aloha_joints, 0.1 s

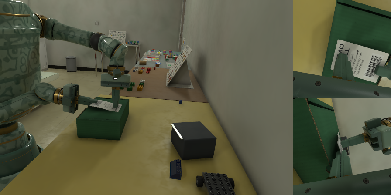R joints 0 2 -48 115 -57 -58 -13, 452 -19 875, 99 2 -10, 10 2 99, 0. L joints 88 8 -85 73 111 -99 8, 542 -19 874, 1 -13 -99, -100 -6 0, 0. Torso joints 275. Base. Camera 731 -756 1176, -8 94 -33, 99 10 5
[1.537, 0.139, -1.490, 1.270, 1.936, -1.721, 0.132, 0.00, 0.008, 0.031, -0.837, 1.998, -1.001, -1.010, -0.229, 0.00, 0.275, 0.000, 0.000, 0.000]

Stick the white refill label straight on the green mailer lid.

[1.536, 0.139, -1.490, 1.269, 1.933, -1.719, 0.131, 0.00, 0.008, 0.032, -0.837, 1.999, -1.001, -1.010, -0.229, 0.00, 0.275, 0.000, 0.000, 0.000]
